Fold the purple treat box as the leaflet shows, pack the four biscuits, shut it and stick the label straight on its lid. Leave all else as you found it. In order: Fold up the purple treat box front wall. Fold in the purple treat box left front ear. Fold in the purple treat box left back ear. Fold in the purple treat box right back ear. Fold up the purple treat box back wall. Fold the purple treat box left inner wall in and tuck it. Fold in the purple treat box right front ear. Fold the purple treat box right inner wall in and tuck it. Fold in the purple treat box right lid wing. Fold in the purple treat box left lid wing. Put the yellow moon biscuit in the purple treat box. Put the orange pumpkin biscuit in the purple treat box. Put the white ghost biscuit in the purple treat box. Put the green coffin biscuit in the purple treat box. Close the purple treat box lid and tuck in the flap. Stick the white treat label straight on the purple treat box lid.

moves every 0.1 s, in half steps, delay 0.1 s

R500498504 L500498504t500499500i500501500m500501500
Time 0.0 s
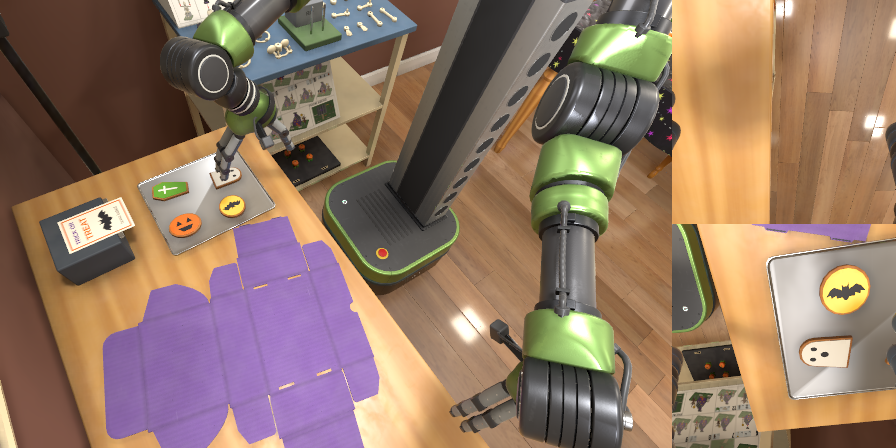C559 R476643370500600500415500447126t500425646i512574647m488574647e508561429 L578643265500600500585500553126t500575645i512426647m488426647e588572337

R491508511492498505500 L479502510496502502500t500491500i500509500m500509500
R475522522481494513500 L445510518488504505500t500488500i500512500m500512500
R461534543470490522500 L406516535481508509500t500489500i500511500m500511500
R454534563460484531500 L379520551477510512500t500489500i500511500m500511500
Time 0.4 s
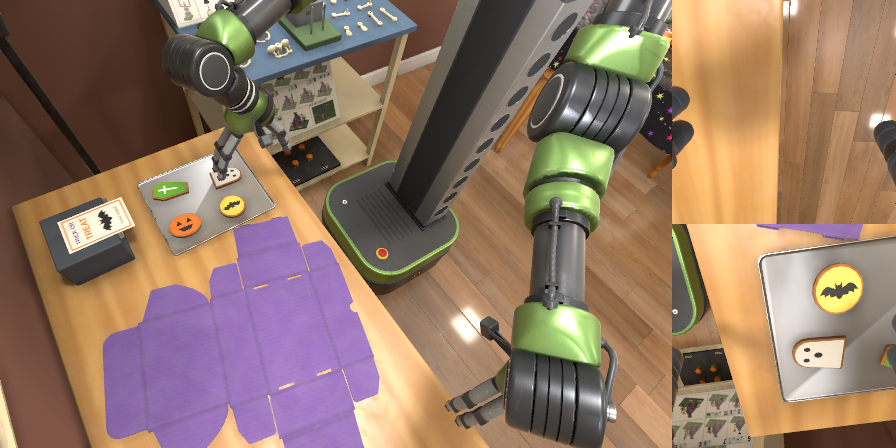C559 R474645371496600494416494446126t500425646i512574647m488574647e509564432 L573645266499600497586503552112t500565646i512436647m488436647e588572339

R456520585457480537500 L361520568475510516500t500489500i500511500m500511500
R465500603455478543500 L350520583473510520500t500489500i500511500m500511500
R478472614459478547500 L347516599474510524500t500489500i500511500m500511500
R493448623464478551500 L346512615476510528500t500489500i500511500m500511500
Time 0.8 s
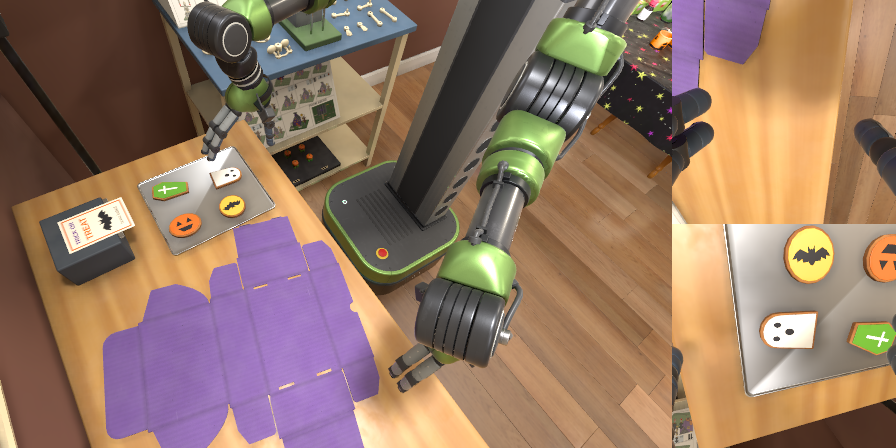C559 R466648384478593469427463442126t500425646i512574647m488574647e520581454 L549648277490598483588517545086t500552646i512449647m488449647e583579351

R504430618471478548500 L351504631478510530500t500489500i500511500m500511500
R514422609479482544500 L358498645480510533500t500497500i500503500m500503500
R514434581486486533500 L373492657482510535500t500486498i500511499m500511499
R509460547 L387486664487510537500t500497500i500503500m500503500
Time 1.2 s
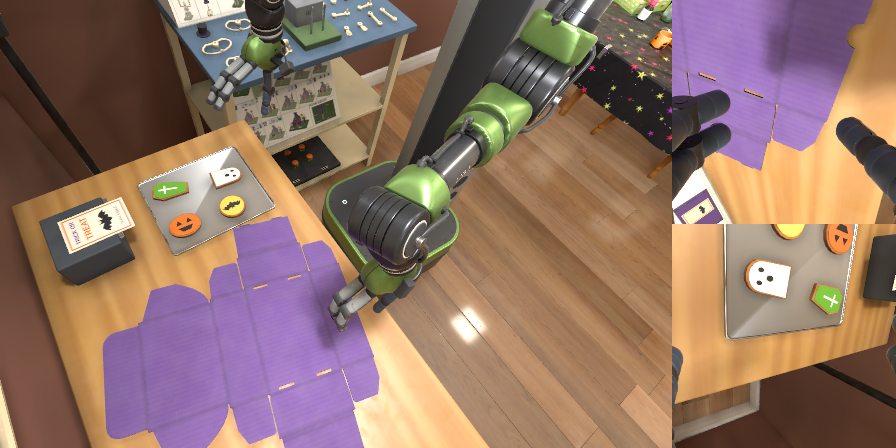C559 R466637403460578451447437443126t500425646i512574647m488574647e539591478 L524649298473592471585537537066t500542646i512459647m488459647e584585368

L406480667493508537500t500485497i500512498m500512498
R500496504 L422474666496508534500t500503500i500499500m500499500
L441470659500506532500
L457468651502506530500
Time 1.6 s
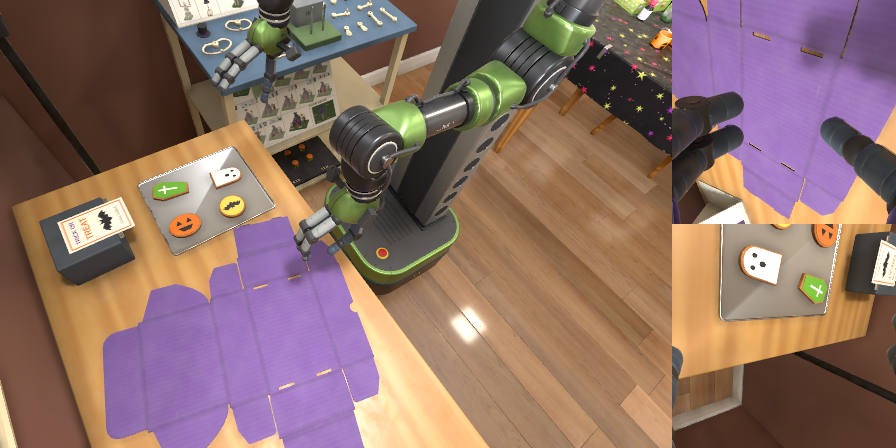C559 R467634407457574449452433443126t500425646i512574647m488574647e545591484 L508646326454583468578555531051t500534645i512466646m488466646e592590383

L472468636504506528500
L483468622506506524500
L492476589505504518500i500499500m500499500
L498486550
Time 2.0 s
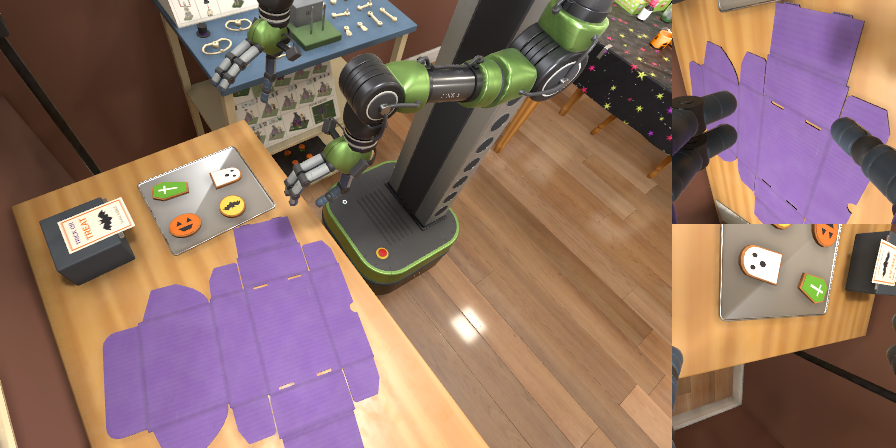C559 R467633407457574449452433443126t500425646i512574647m488574647e545591484 L503640348442576471570565530059t500539645i512463646m488463646e602591391

hold
L500498504502502502500
hold
hold
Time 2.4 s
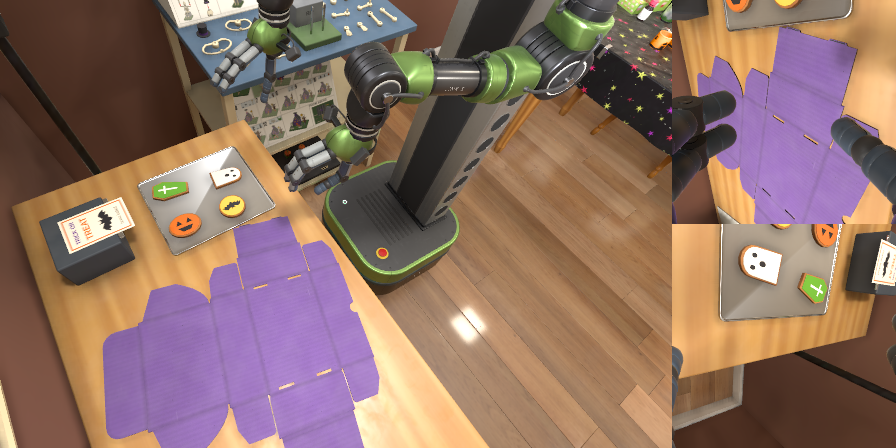C559 R467634407457575449452433443126t500425646i512574647m488574647e545591484 L502639352439574473568567530059t500539645i512462646m488462646e605591392

hold
hold
R502498502
R504498502 L502498502
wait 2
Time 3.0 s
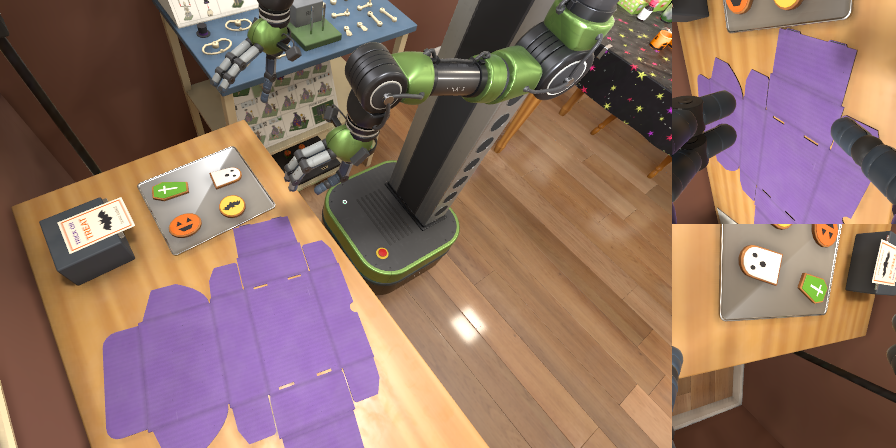C559 R467633407457575449452433443126t500425646i512574647m488574647e545591484 L502639352439574473568567530059t500539645i512462646m488462646e605591392

R502498502
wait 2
B500501500
B501506500
B504516501
L504500498 B506528502
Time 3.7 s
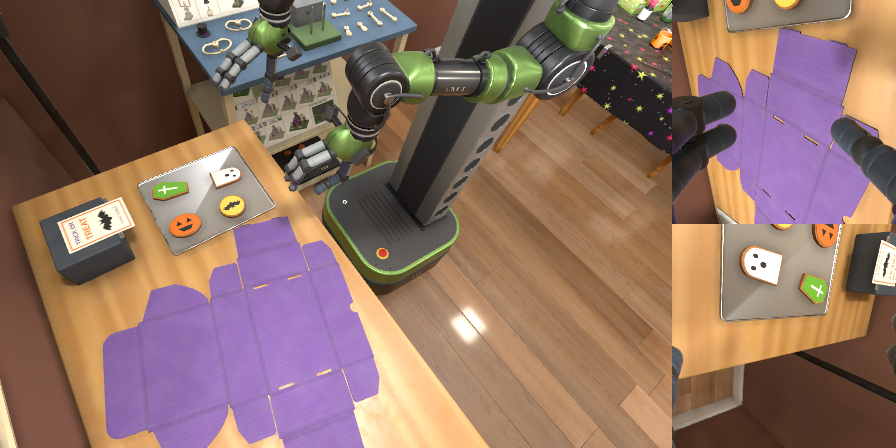C559 R467633406457574449452433443126t500425646i512574647m488574647e545591484 L503639352439574473568567530059t500539645i512462646m488462646e606591392

B509539503
B511549503
B512557503
B513562504
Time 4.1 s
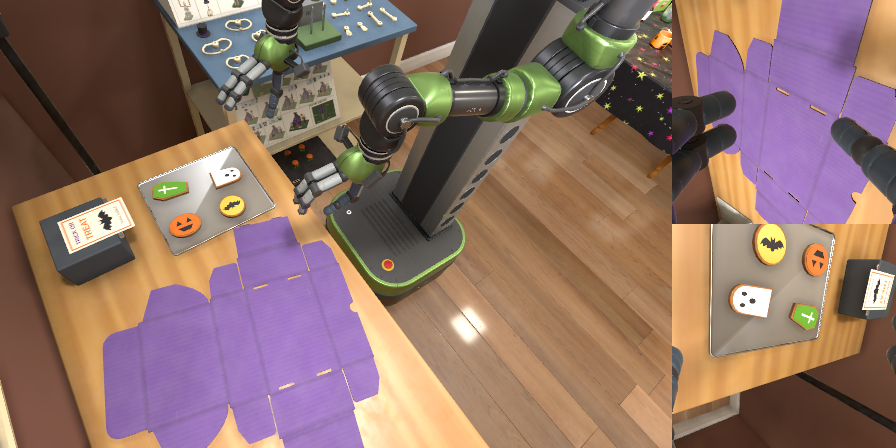C559 R473633391458574448453433443126t500425646i512574647m488574647e550591469 L508639337439574472568567530059t500539645i512462646m488462646e611591378

B514565504
B515567504
B514567504
B514565504
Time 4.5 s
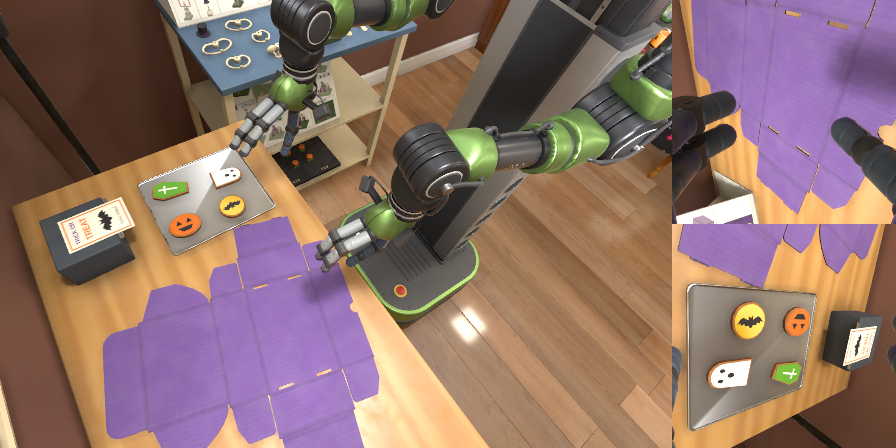C559 R483633364458575448453433442126t500425646i512574647m488574647e559591443 L519639310439574472567567531059t500539645i512462646m488462646e621591352

B513561504
B512554504
B510546503
B508536502
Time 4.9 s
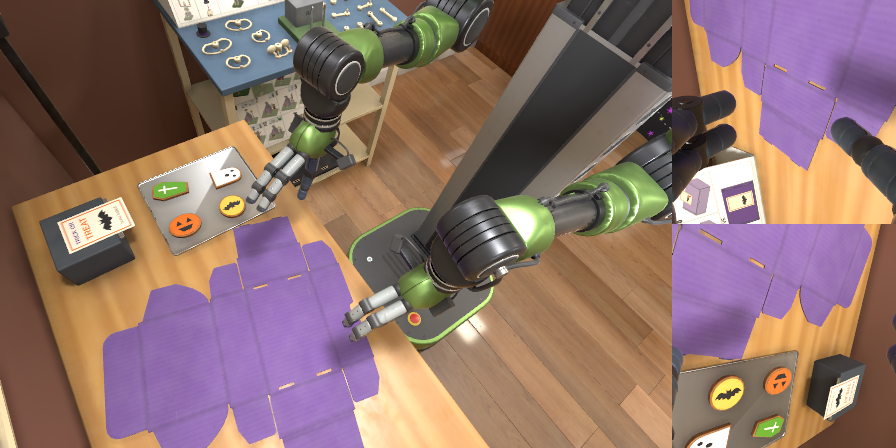C559 R493633338459575448454433441126t500425646i512574647m488574647e568591418 L530639285440574471567567532059t500539645i512462646m488462646e631591328

B505526501
B503514501
hold
hold
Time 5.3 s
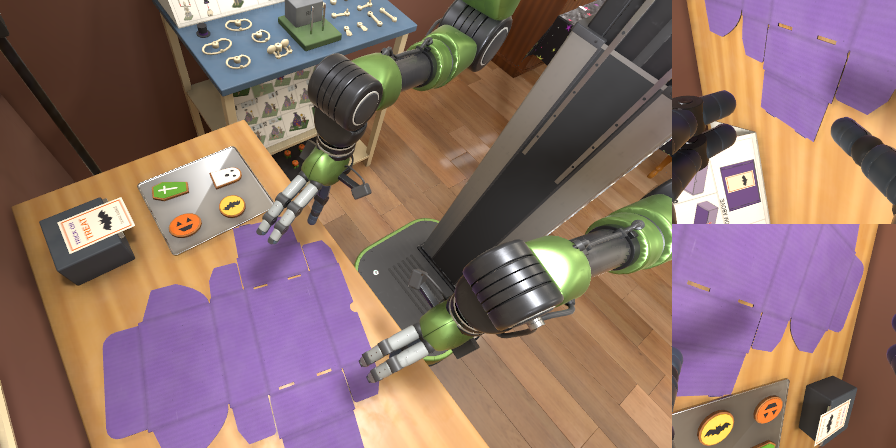C559 R497633327459575448454433441126t500425646i512574647m488574647e572591407 L534639273440574471567567533059t500539645i512462646m488462646e636591317

hold
hold
hold
hold
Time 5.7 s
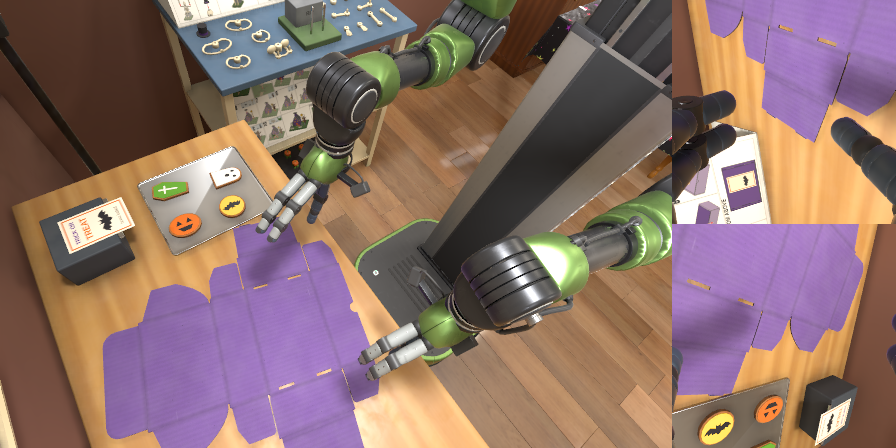C559 R497633328459574447454433441126t500425646i512574647m488574647e572591407 L534639274440574471567567532059t500539645i512462646m488462646e636591317

R502504500 L502504500
R502516502e500518500 L502516502e500518500
R500530504e500532500 L500530504e500532500
R502538502e500542498 L502538502e500542500
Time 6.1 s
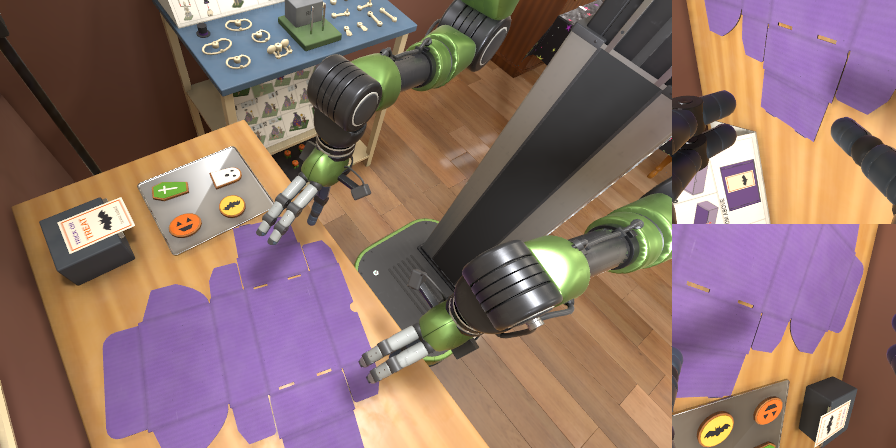C559 R497634327459575448454433441126t500425646i512574647m488574647e572591407 L534640274440574471567567532059t500539645i512462646m488462646e636592317

R500530500e498534498 L500530500e498534500
R502516500 L502516500
hold
hold
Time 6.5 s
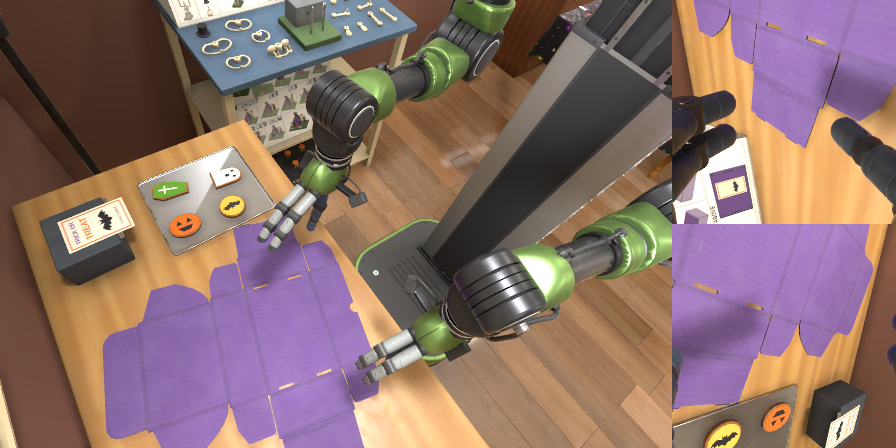C559 R497640327459575447454433441126t500425646i512574647m488574647e572597407 L534646274440574471567567532059t500539645i512462646m488462646e636597317

hold
hold
hold
R486506499 L485504487498500502500
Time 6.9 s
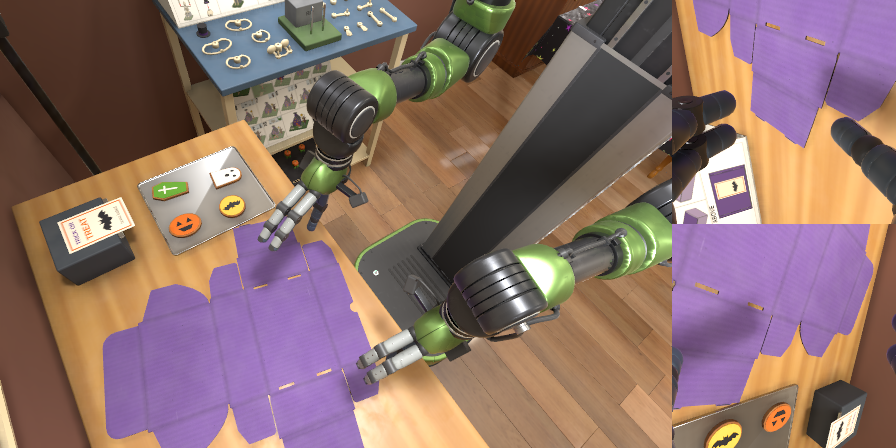C559 R497640327459575447454433441126t500425646i512574647m488574647e572597407 L534646274440574471567567532059t500539645i512462646m488462646e636597317

R466512496502500498500 L466510472498500504500
R433526495506500496500 L436522448496500506500
R407536493508500493500 L413530428497498508500
R387544490510498493500 L396536415495498512500
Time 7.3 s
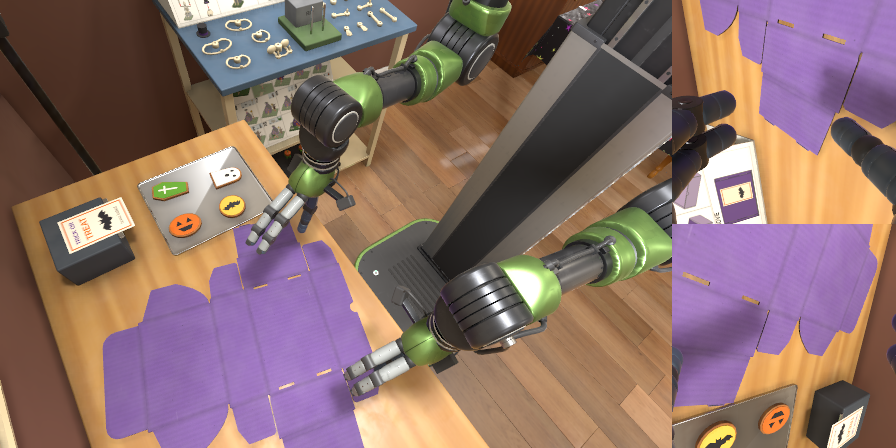C559 R491642327460576449453435440126t500425646i512574647m488574647e569597404 L528648269438573470565569532059t500539645i512462646m488462646e631597315

R379546491510498493500 L391536408493498513500
R377546491510498493500 L391536408493498513500
R379546493510500493500 L391536410493500513500
R391546492508500495500 L398536415493498513500
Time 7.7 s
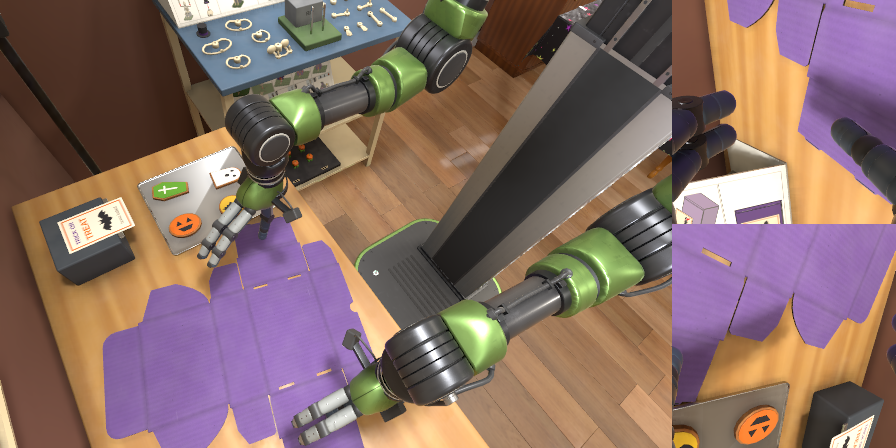C559 R470651325464580452451440436126t500425646i512574647m488574647e554594393 L509654253434567467560574530059t500539645i512462646m488462646e614594307

R409546494508500495500 L406540422495498510500
R439546494 L430544443497498508500
R466544498 L455544465
R486536499 L481540485
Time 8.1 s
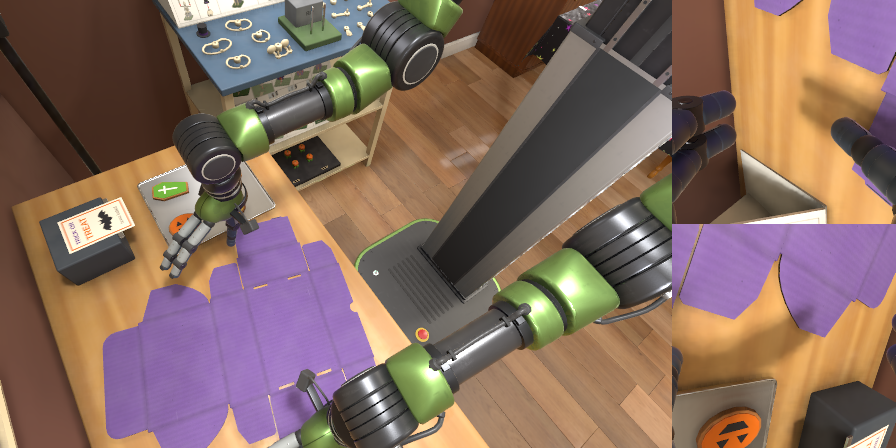C559 R455659323467583455450444434126t500425646i512574647m488574647e537587384 L493662241430562465556578528059t500539645i512462646m488462646e596586296

R498524500 L496528496
R508512503 L508516503
R519504507 L519506509
R529504510 L537504513500500498500
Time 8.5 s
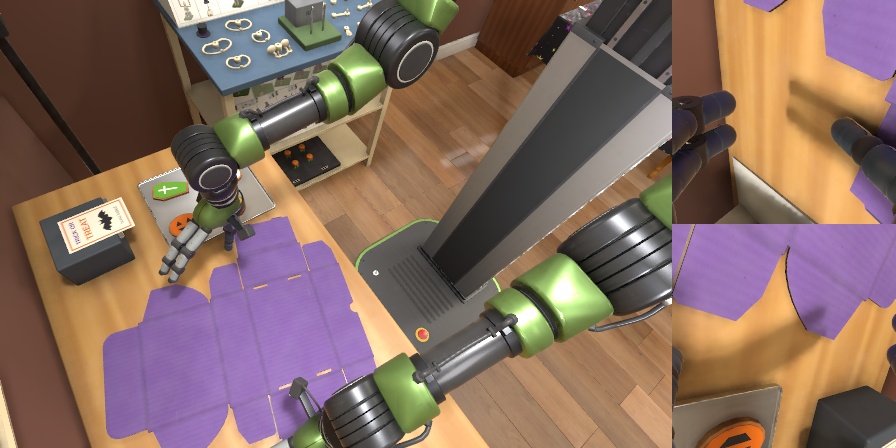C559 R455663323466583455450444434126t500426646i512574647m488574647e534585383 L492667240430562464555579528059t500539645i512462646m488462646e591582293

R535504514 L551500518502500494500
R541502515498500502500t500497499 L568502525505500490500
R545502517 L578500530507500487500t500502501
R549502519t500496498 L587502534507500487500
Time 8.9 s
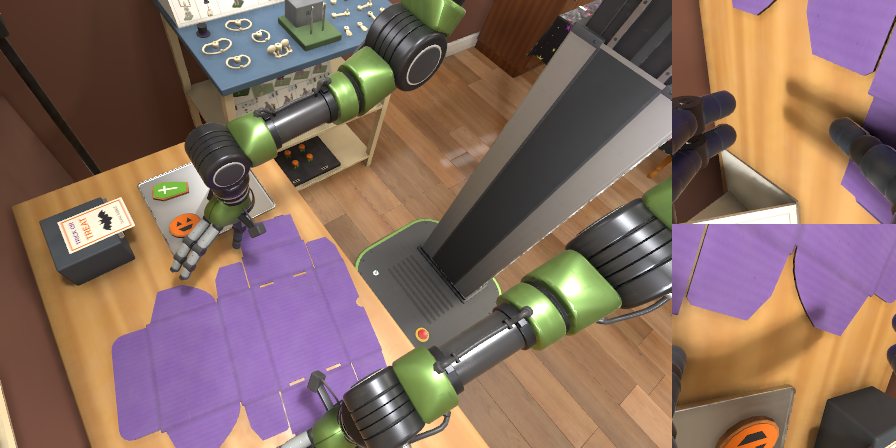C559 R460663325466583456450444434126t500427647i512574647m488574647e539587385 L501667243432565465558576529058t500538645i512462646m488462646e598587296

R551502518496502500500t500496498 L591502536507500485500
R551502518 L593504537507500485500t500503500
R551502516496500502500t500495498 L593504537507500485500
R551502516 L593504537507500485500
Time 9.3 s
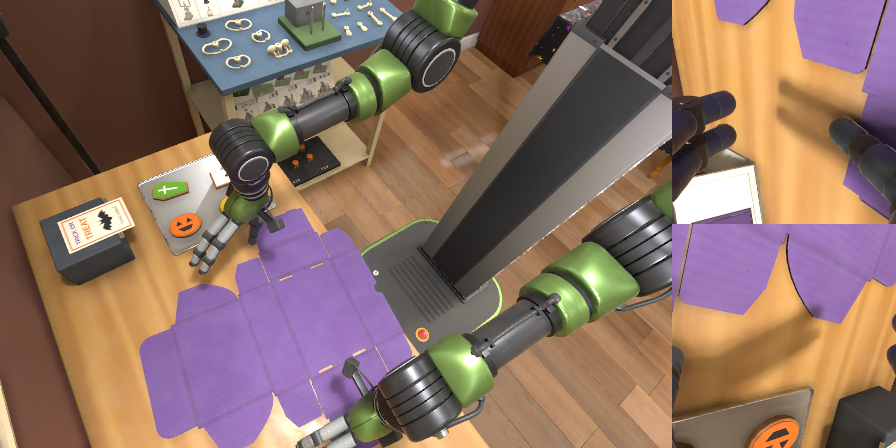C559 R467663328466582455450443435126t500426646i512574647m488574647e547591390 L515667248438571468564570532058t500538646i512462646m488462646e610593302

R551502516 L589504538507500485500
R549504515 L583504536507500485500t500504500
R545504513496500500500 L577504535507500487500
R541504511t500496498 L568504531505500490500
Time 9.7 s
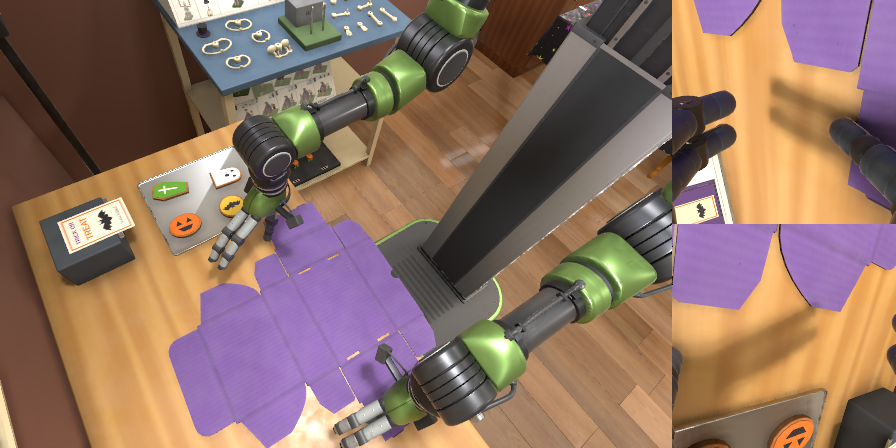C559 R475663330465582454451443434126t500425646i512574647m488574647e554594394 L530668254444577471569563535058t500538645i512462646m488462646e620596308

R535504510 L558504526505500492500
R525504508 L539502517t500505500
R516504505498502500500
hold
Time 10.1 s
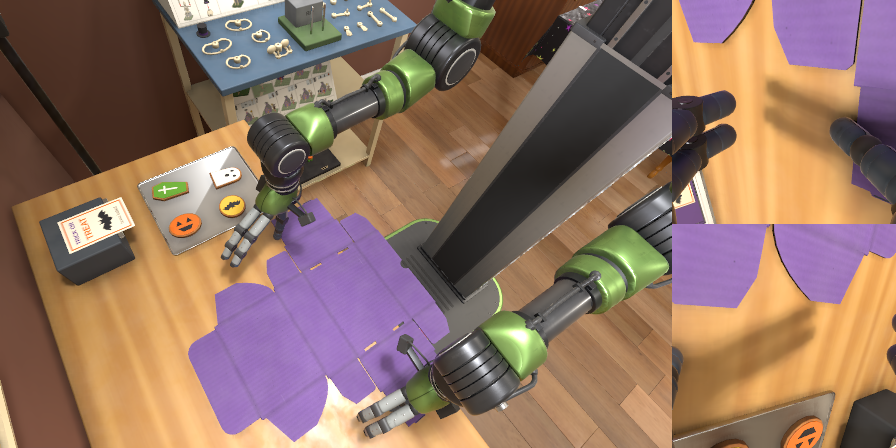C559 R479663331465581454451442435126t500425646i512574647m488574647e558595397 L538668258447581473572559537059t500538645i512462646m488462646e627597312

Lt500504501
Lt500504501
hold
R504498502 L502496502
R502488500 L500486500
R503476490 L507470512498500502500
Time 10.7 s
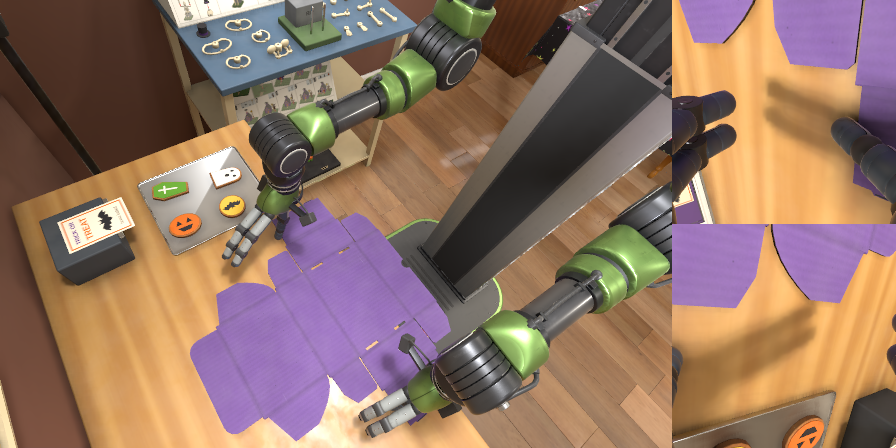C559 R480663331465581454451442435126t500425645i512574647m488574647e559596398 L539668258447581473572559537060t500539646i512462646m488462646e627597312

R508462473502502500500t500499500 L518456531496500506500t500501500
R520466442506502496500t500502501 L541456569493500515500t500498499
R537478407511504491500t500503502 L568466609488500523500t500497499
R551496378515504487500t500503501 L590478642484500529500
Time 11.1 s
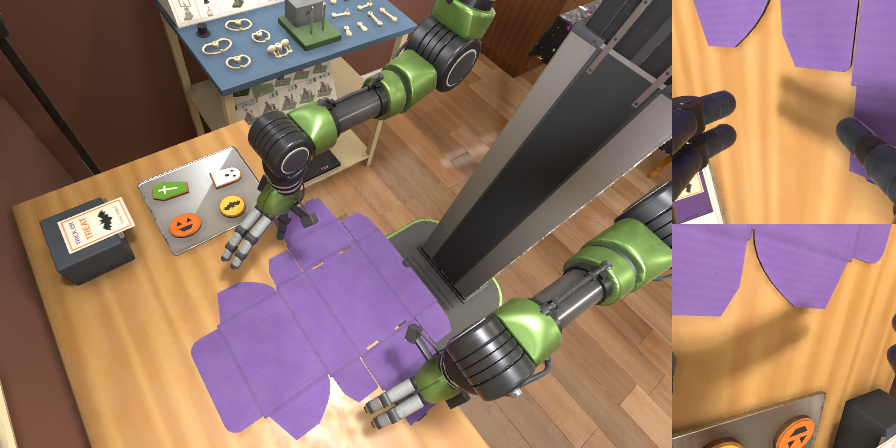C559 R481658328465582455450443435126t500422644i512574647m488574647e558595396 L541662263445579472570562536062t500542646i512462646m488462646e633597316

R560508359517506487500 L604484659482500533500t500499500
R557514372515506487500 L599488655484502533500
R545516399511504489500 L588494638486502531500
R533518429507502491500 L573498619488502529500
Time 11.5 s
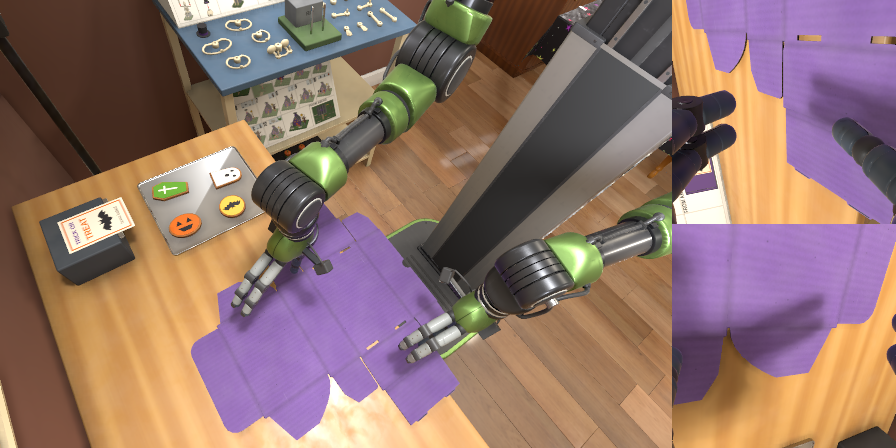C559 R489659306470588463444452432126t500425645i512574647m488574647e551590381 L556659287433566465559575529060t500540645i512462646m488462646e664593326

R523520452506500496500 L560504606488504527500
R514522473 L547514597490504527500
R507522485502500498500 L536524590490506525500
R504522496 L528532582490506525500
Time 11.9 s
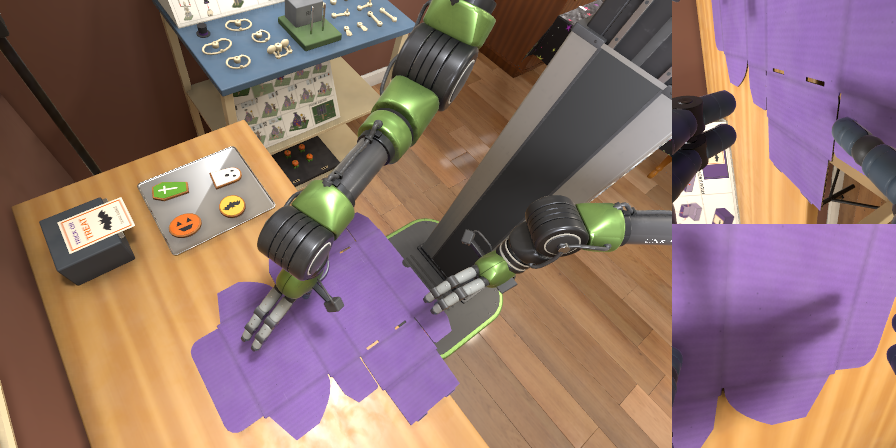C559 R494662296472590468442457431126t500425645i512574647m488574647e548585371 L567659305424552461547586523060t500539645i512462646m488462646e681586310

R504520498 L519548569490506523500
R502516500 L508560552492504523500
R504512502 L485558521495502516500
R504512502 L468544494497502510500
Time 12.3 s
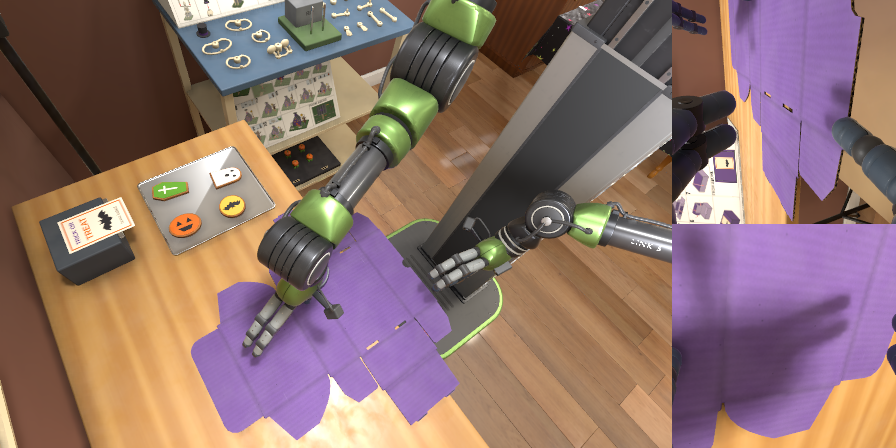C559 R494665295473591469442459430126t500425645i512574647m488574647e546584369 L570666316417538460535592516060t500540645i512462646m488462646e671586291

L460524477
L466510476
L479502483
hold
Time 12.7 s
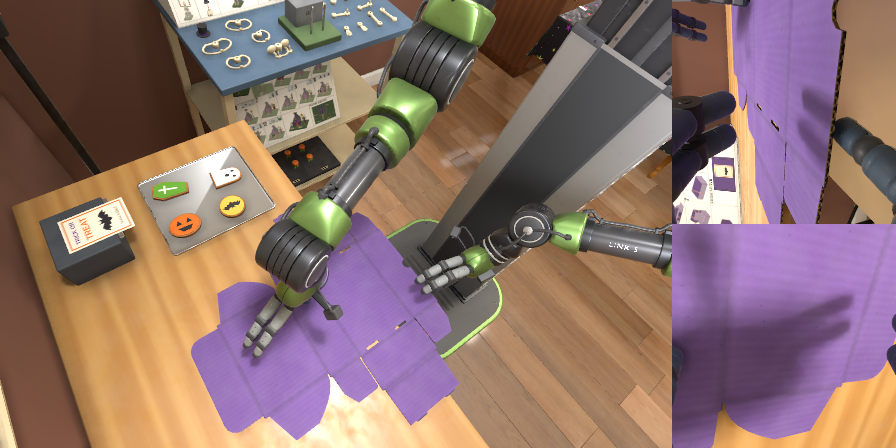C559 R494665295474592469441460429126t500425645i512574647m488574647e546583368 L564671314415534461531594514060t500540645i512462646m488462646e669589298

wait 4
L500498502
hold
hold
Rt500499501 L498476502
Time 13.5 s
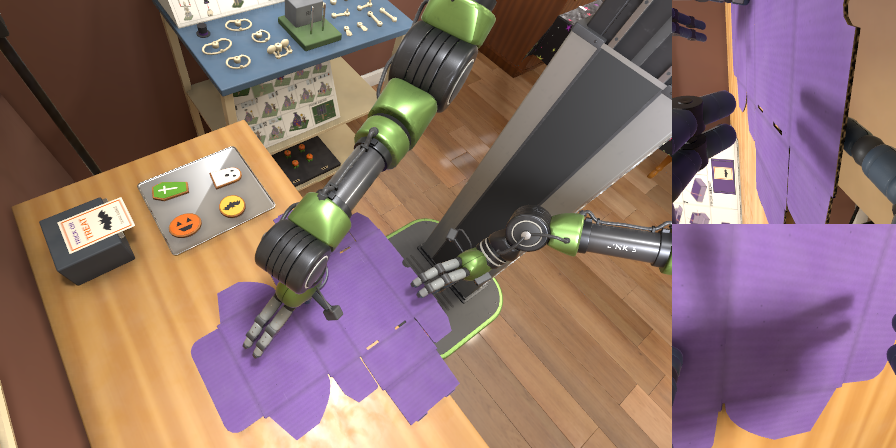C559 R494666295474592470442460429126t500425645i512574647m488574647e545583368 L563671313415534461531594514060t500540645i512462646m488462646e670589300

L498448500498502502500
Rt500499500 L492406495496502506500
L485374487495502508500
L466354476495500510500t500499500
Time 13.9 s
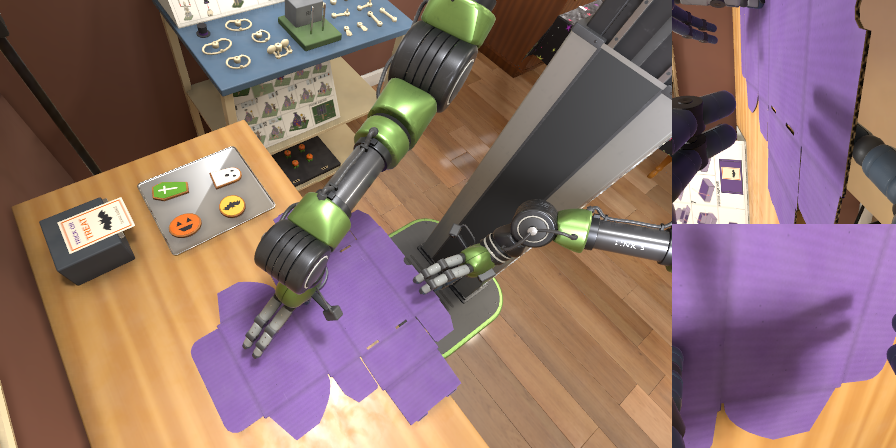C559 R494665295474592470442460429126t500425646i512574647m488574647e545583368 L563665313414533461530594513060t500540645i512462646m488462646e673588299

Rt500499499 L449350466495500512500
L430360453495498512500t500497500
L414374442493498515500
L399394431493498515500
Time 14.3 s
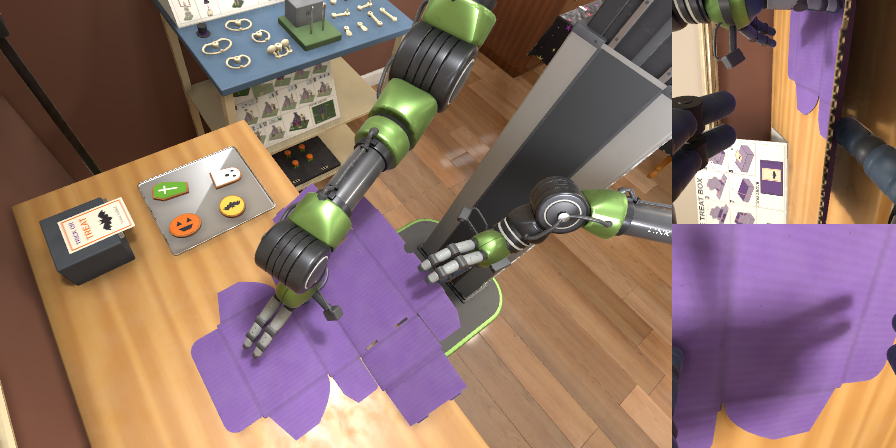C559 R494665295474592470442460429126t500425646i512574647m488574647e545583368 L555641308412527461525596511062t500541645i512462646m488462646e679586304

Rt500499499 L392414425493500513500t500496500
L403438433495500510500
L428460449497500508500t500496500
L472486480498500504500
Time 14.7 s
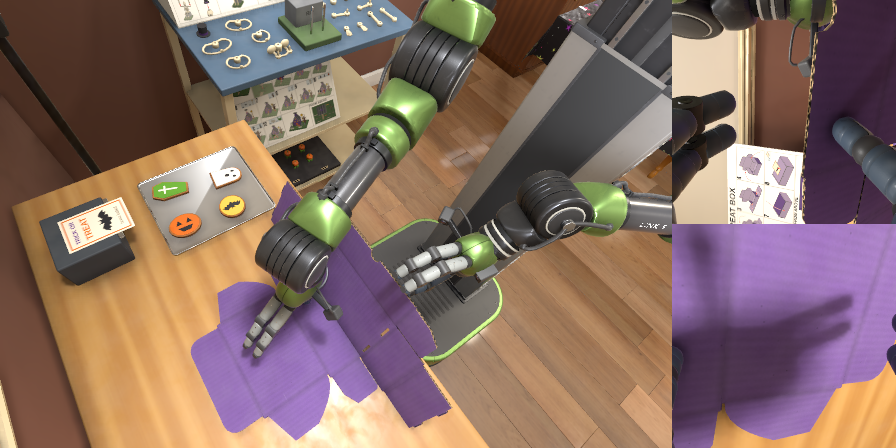C559 R494665295474592470441460429126t500425645i512574647m488574647e545583368 L538625297411520460518598508060t500540646i512462646m488462646e671591317

L517504511500500500500
L561528544502500494500
Rt500499500 L591550564503500492500
L603576573505500490500t500501500
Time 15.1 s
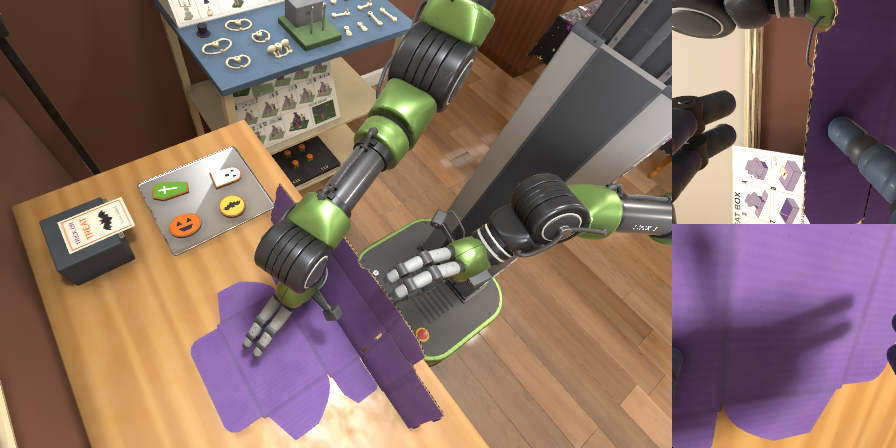C559 R494666295474592470441460430126t500425645i512574647m488574647e546583368 L537624296410519460517598508057t500537646i512462646m488462646e671591317

L601594573505500490500
L579602571507506491500
L553598566510512493500t500501500
R502500504 L524574558510518497500t500501500
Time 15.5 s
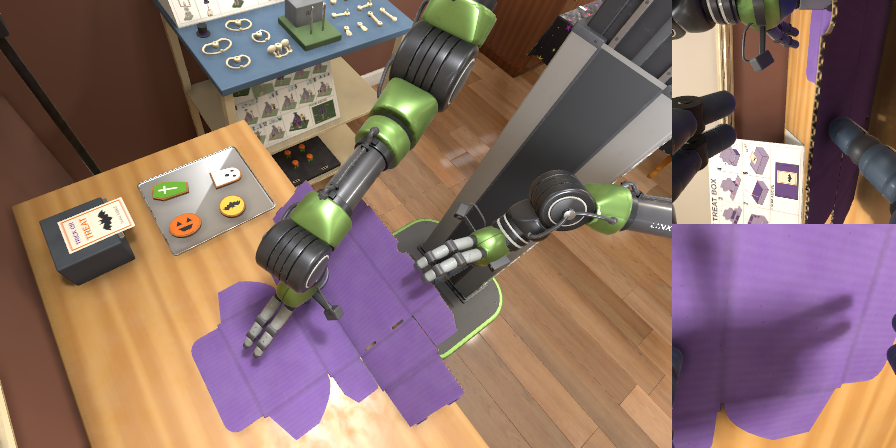C559 R495665295474592470441460429126t500425645i512574647m488574647e546583368 L554638308412525461523597511058t500538646i512462646m488462646e679586304

R504488506494504502500 L504548550510520499500t500501500
R511470517488512501500 L496522534t500501500
R518452531482524499500 L497508518504508500500
R532448552475542494500t500501500
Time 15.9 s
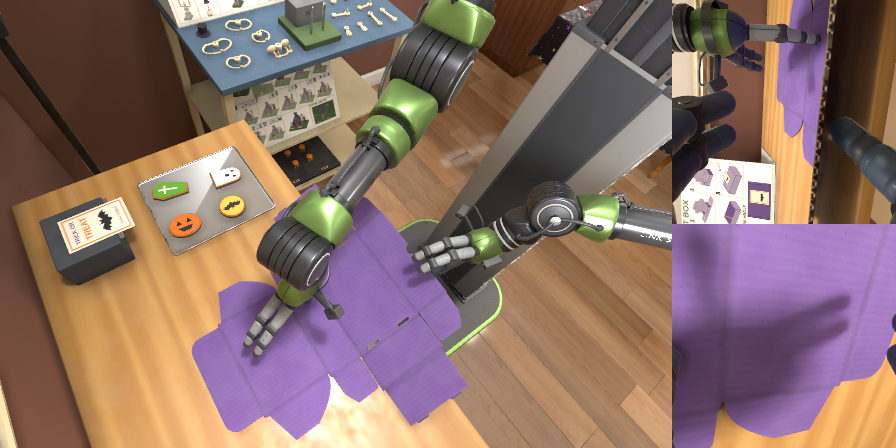C559 R495664295473591468440459431126t500424645i512574647m488574647e547585370 L556649316409528471525596514059t500538646i512462646m488462646e678586300

R541452567469554490500
R545468571469554488500
R543486563473546490500
R533502546483530493500 L500500502
